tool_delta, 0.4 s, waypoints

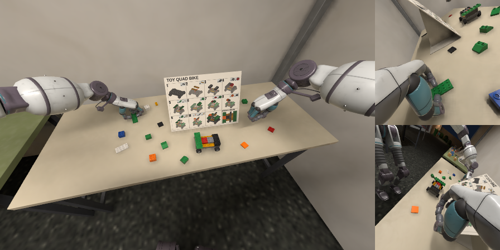R 347 477 428, 0 100 1, -99 0 -16, 0, tips 23 51 131, 31 65 134, 9 54 83. L -348 605 562, 0 100 1, -92 0 -39, 13, tips 24 -34 133, 26 -80 135, 9 -54 90. Base. Head 6 51. Camera 604, 0 77 63, 100 0 0

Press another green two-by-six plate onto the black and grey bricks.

R500500500t500498500i499501500m500500496 L500500482500500500487t500496499i501505499m500500498 B500500500
